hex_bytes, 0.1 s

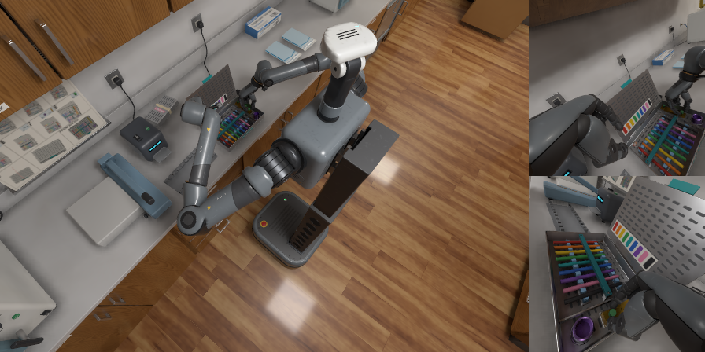R -37 1087 937, 14 97 -22, -99 14 -2, 4, tips 16 31 124, 25 60 125, 6 44 70, -13 40 63. L -207 867 705, 19 96 20, 48 8 -87, 11, tips 17 -27 123, 25 -65 125, 6 -44 75, -13 -40 67. Base. Camera 1121, 4 90 44, 100 -4 0

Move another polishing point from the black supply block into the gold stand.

800800800800800800EC680080080080280F7FD800800800800800800800800800800800800E45800800800800800800800800800800800800800800800
